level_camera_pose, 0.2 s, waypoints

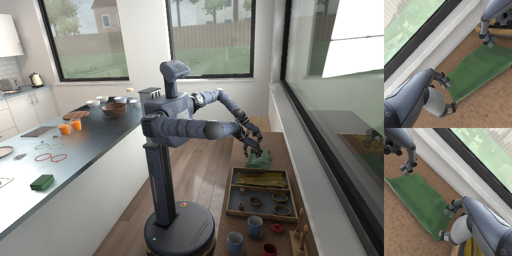R 317 699 1238, 2 100 0, 100 -2 -9, 42, tips 15 18 124, 24 75 125, 6 76 125, -10 40 66, -21 39 60. L 369 699 1424, 2 100 -1, -90 2 43, 43, tips 15 -18 124, 24 -76 126, 7 -75 125, -10 -40 66, -21 -39 59. Base. Camera 768, -2 37 93, 100 7 0
R579675559502600500600498491042t500500500i500500500m500500500r500500500l500500500 L592675606502600499410502543043t500500500i500500500m500500500r500500500l500500500 B500500500

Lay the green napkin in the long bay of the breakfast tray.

R575682560501600500598499480042l501500499 L594682605501600499415501552042l500500499
